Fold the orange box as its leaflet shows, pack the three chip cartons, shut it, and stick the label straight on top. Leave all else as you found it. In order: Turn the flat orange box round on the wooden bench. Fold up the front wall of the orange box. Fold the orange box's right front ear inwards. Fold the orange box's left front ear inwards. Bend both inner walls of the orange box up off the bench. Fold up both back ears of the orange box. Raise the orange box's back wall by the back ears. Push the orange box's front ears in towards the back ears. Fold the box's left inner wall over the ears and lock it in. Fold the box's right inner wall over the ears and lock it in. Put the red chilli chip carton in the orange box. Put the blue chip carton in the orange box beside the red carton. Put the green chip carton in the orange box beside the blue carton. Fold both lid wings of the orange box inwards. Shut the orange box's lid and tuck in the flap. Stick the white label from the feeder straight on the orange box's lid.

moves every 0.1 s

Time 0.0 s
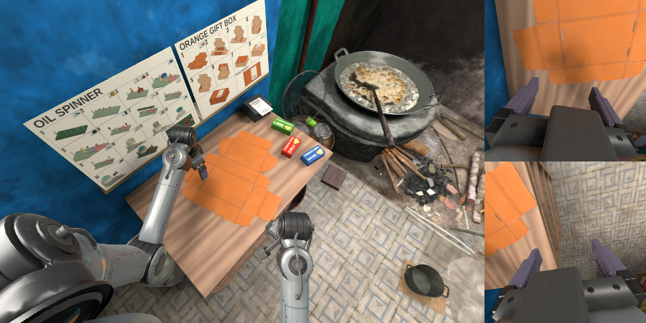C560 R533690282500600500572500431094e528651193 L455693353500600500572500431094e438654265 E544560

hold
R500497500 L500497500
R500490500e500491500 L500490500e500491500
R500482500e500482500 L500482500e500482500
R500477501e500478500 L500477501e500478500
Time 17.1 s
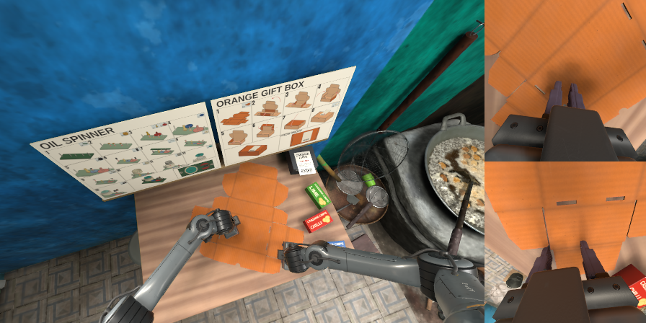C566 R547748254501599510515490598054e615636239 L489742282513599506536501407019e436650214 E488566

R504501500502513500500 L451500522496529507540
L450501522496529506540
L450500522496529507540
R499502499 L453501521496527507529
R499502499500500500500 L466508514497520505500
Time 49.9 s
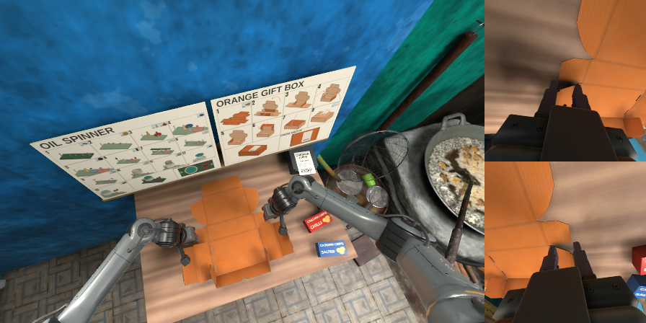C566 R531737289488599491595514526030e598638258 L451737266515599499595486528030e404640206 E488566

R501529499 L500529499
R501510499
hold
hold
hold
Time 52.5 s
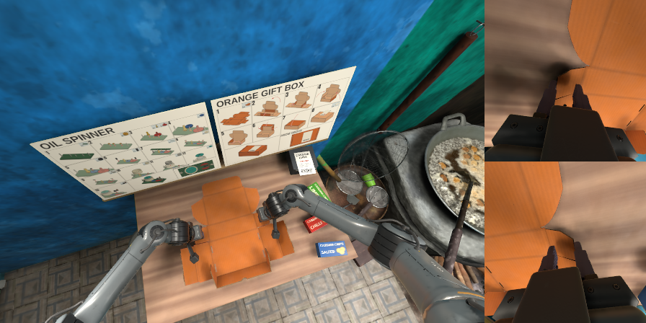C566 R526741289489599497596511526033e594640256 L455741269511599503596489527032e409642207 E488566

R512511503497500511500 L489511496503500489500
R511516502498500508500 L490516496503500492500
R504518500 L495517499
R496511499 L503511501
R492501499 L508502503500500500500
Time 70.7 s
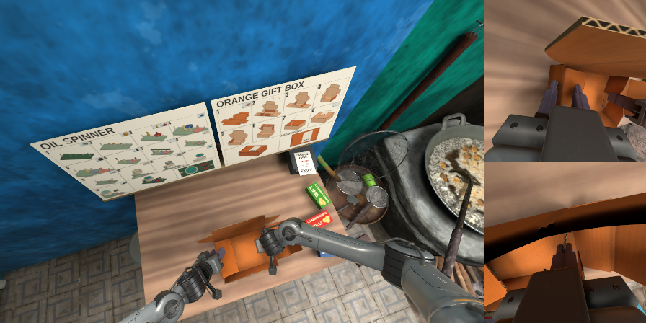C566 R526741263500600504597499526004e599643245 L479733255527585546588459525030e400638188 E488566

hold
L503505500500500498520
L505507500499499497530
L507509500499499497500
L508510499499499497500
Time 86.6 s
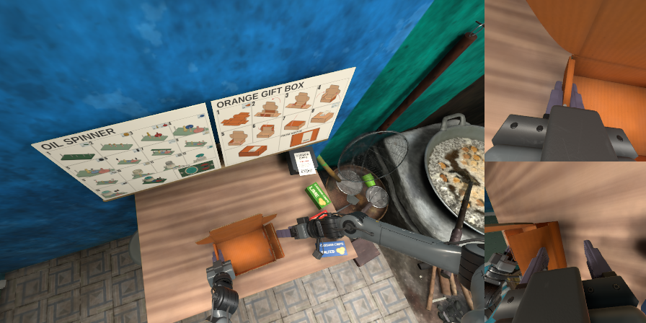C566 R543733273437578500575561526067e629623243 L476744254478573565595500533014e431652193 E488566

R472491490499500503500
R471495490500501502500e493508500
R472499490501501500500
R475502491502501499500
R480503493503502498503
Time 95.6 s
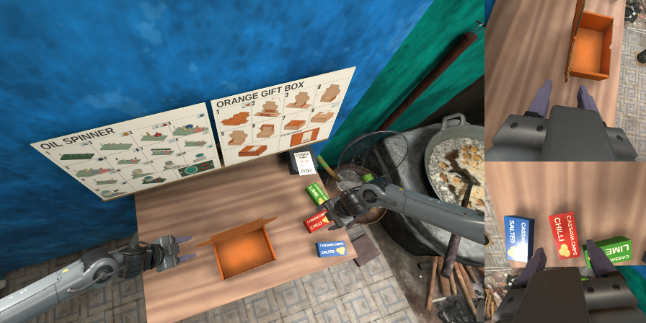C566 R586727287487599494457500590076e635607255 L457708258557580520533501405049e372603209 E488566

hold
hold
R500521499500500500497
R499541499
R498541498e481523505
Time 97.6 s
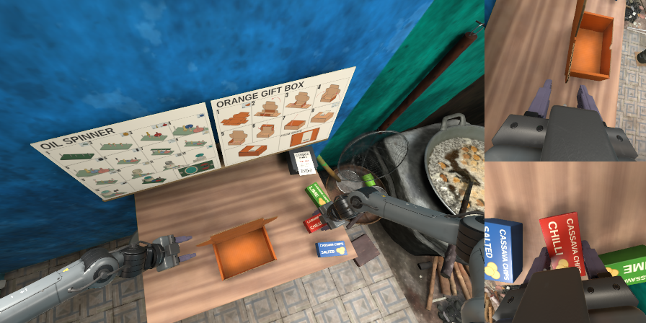C566 R586744287487599494458500591056e627617256 L457708258557580520533501405049e372603209 E488566

hold
R500500500500500500497
hold
R500500500500500500497
hold
hold
hold
R500500500500500500497
R499500501
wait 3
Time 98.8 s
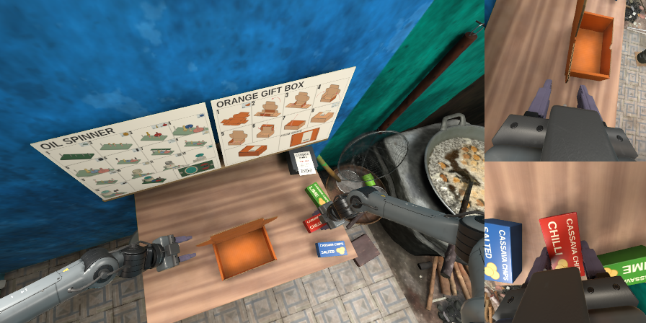C566 R586744287487599494458500591055e627617256 L457708258557580520533501405049e372603209 E488566

R500478500
R500456499
R498448499
R490453494500502500500
R476466488500512500500
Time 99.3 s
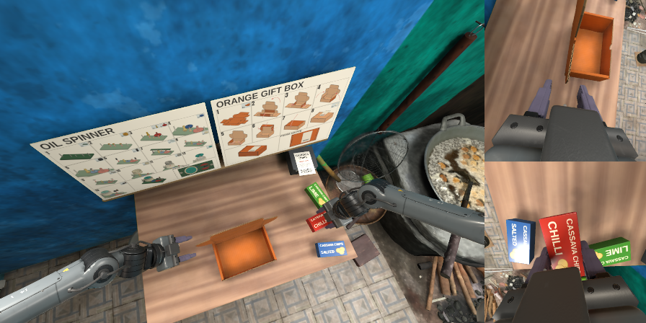C566 R584724286487599495459500591055e636605254 L457708258557580520533501405049e372603209 E488566

R466480482499523500500
R458491477499528500500
R455498475500528500500
R455500475500527500500
R455499476500527501500e485523499
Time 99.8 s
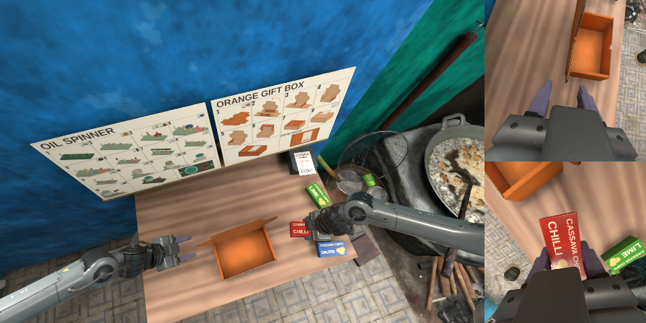C566 R562719273487599501507500600055e634611252 L457708258557580520533501405049e372603209 E488566

R454499478500527501500e482525500
R454499478500527500500
R453500480500527500500
R453500482500527500500
R452500484500527500500
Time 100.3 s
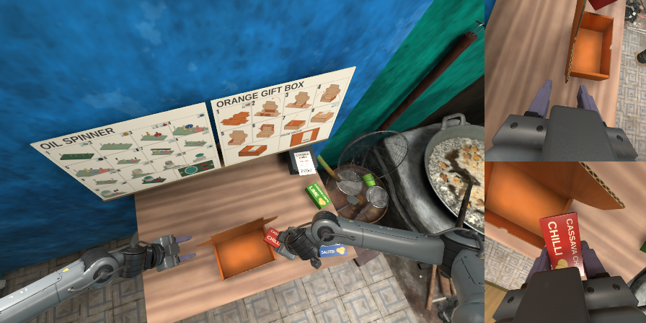C566 R536718262488599508556500583055e620628250 L457708258557580520533501405049e372603209 E488566

R451500485500526500500
R452500486500526500500
R452500486500526500500
R452501486500526500500
R451504487500523500500e454519487
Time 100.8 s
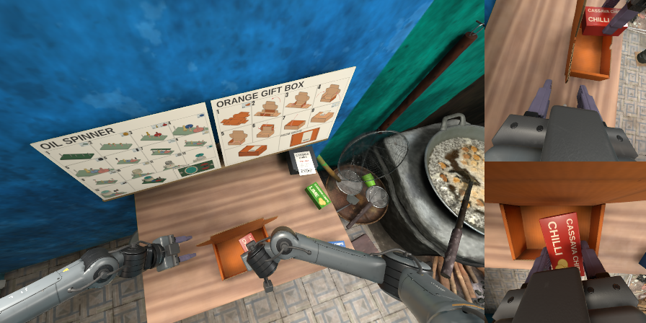C566 R509719254494599512589500545055e595647238 L457708258557580520533501405049e372603209 E488566

R452511489500513500500e456510505
R457515493e460504515
R474511497
R492503499500500501500
hold
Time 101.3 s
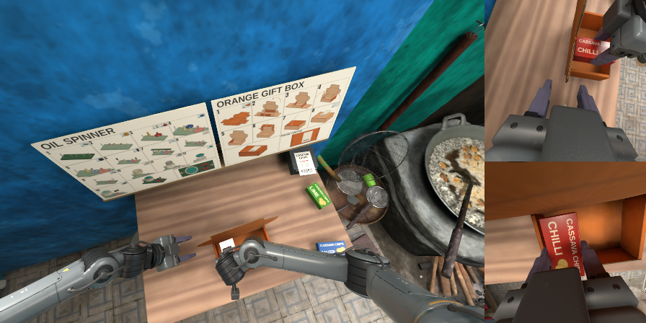C566 R491724250495599513594500534055e578650241 L457708258557580520533501405049e372603209 E488566

hold
R499519500
R500536500
R501537502
R501531501
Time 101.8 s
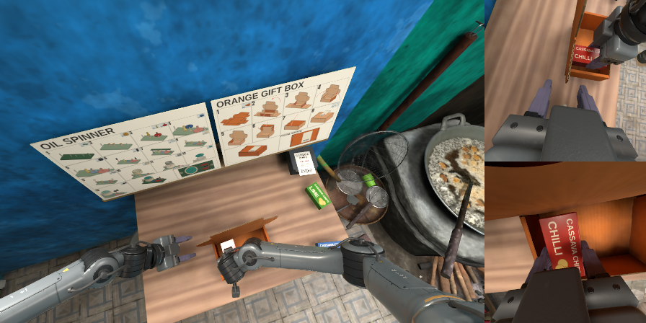C566 R492736250495599513594500534055e576648247 L457708258557580520533501405049e372603209 E488566

R500524500
R500517500500500500509
R500509500
hold
hold
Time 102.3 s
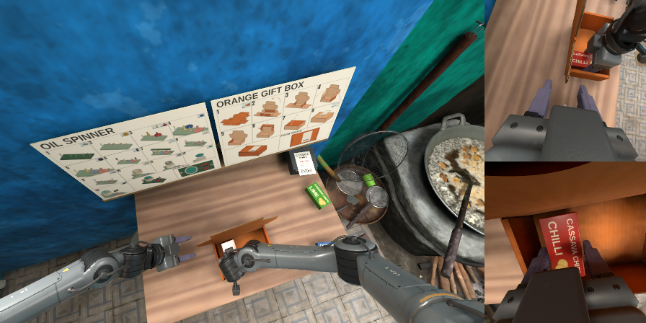C566 R492744250495599513594500534064e573648248 L457708258557580520533501405049e372603209 E488566

hold
hold
R501478498e508500499
R503458496e517501493
R513458498500496500500e525501490
R525468499500492500503e531499491
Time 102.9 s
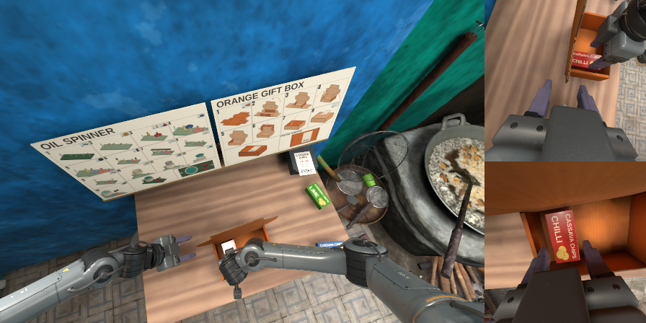C566 R494730249494599513593501536064e580648246 L457708258557580520533501405049e372603209 E488566

R538482502500488499500e538492501
R547495504500484499500
R550501505500483500500 L500500500
R551501505500483500500
R550501504500483500500
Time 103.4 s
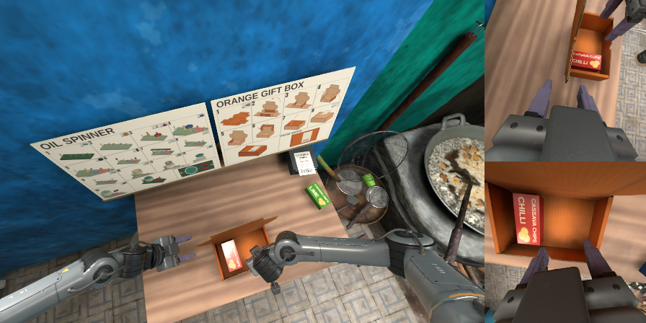C566 R518726251491599511579500561067e603638253 L457708258557580520533501405049e372603209 E488566

R550501504500483500503e540467516
R550501504500483500500
R549501505500483500500
R549501504499483500500
R550501504500483500500
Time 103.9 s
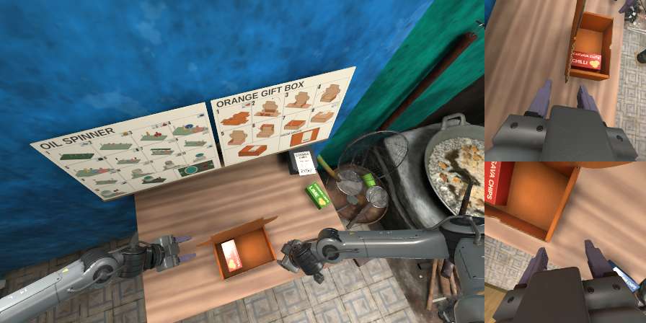C566 R546726254488599507555501584070e624619257 L457707258557580520533501405049e372603209 E488566

R550501504500483500500
R550501504500483500504
R549501505500483500500e522470494
R550502504500483500505e519472493
R550501504500483500500e517474491
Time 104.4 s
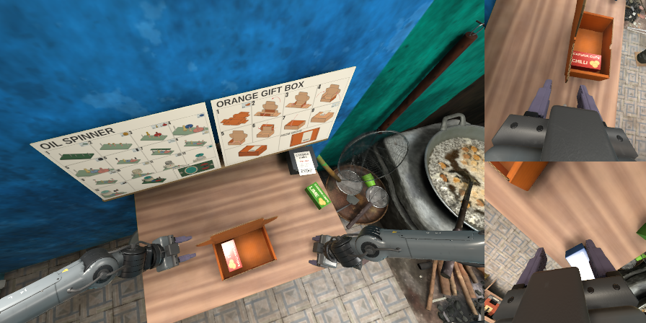C566 R574727256486599503525500597075e638603253 L457707258557580520533501405049e372603209 E488566

R550501503500483500500
R550501505500484500500
R546501504500485500500
R528500502500490500500
R509500500
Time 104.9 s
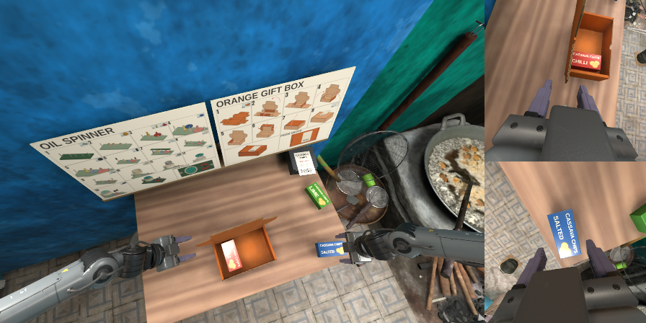C566 R598727258486599499497501600075e644592248 L457707258557580520533501405049e372603209 E488566

hold
hold
R496521501500498499500
R492541501500495500500
R491541500
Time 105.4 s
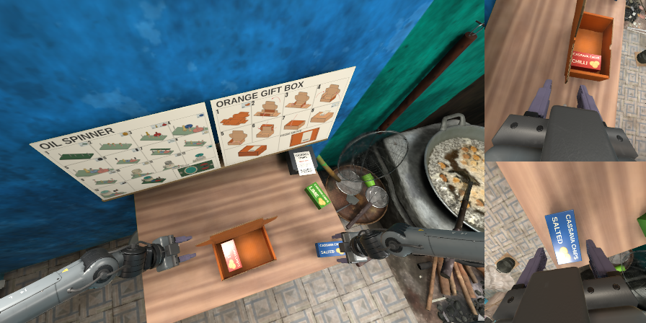C566 R596736258486599498493501600075e641600251 L457707258557580520533501405049e372603209 E488566

R498529500
R501515500
hold
hold
R501499500500500499497
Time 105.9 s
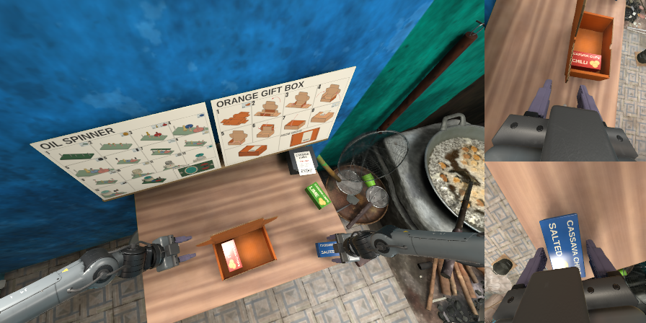C566 R596744258486599498492501600075e637606252 L457707258557580520533501405049e372603209 E488566

R500500500
hold
hold
R500500500500500500497
R500500500500500500497
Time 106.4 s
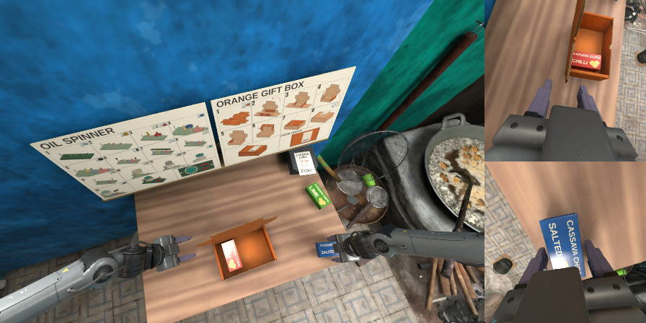C566 R596744258486599498492501600070e637606252 L457707258557580520533501405049e372603209 E488566

R500500500500500500497
R500500500500500500497
R500500500500500500497
R500500500500500500497
R500500500500500500497
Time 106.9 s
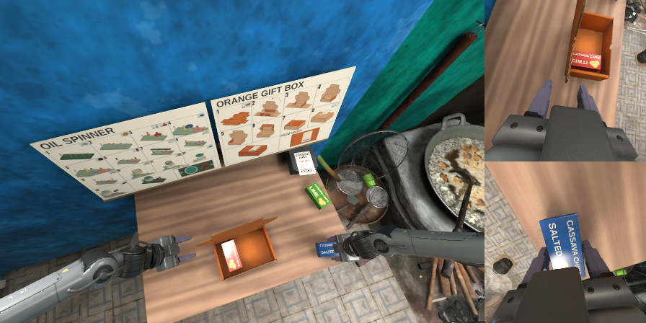C566 R596744258486599498492501600063e637606252 L457707258557580520533501405049e372603209 E488566

R500500500500500500497
R500500500501500500497
R500500500501500500497
R500500499500500500497
R500500500499500500497
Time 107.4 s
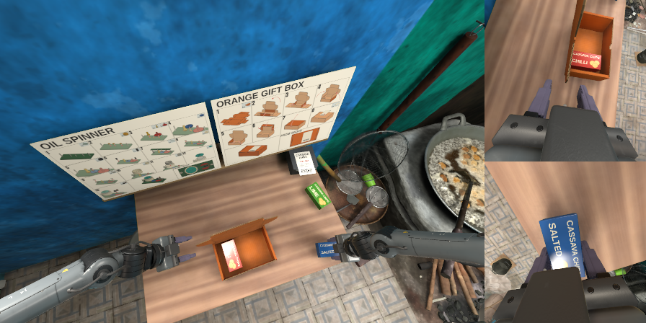C566 R596744258487599499492500600056e637606252 L457707258557580520533501405049e372603209 E488566

R500500500500500500497
hold
R500500499500500500497
R500500500
hold
hold
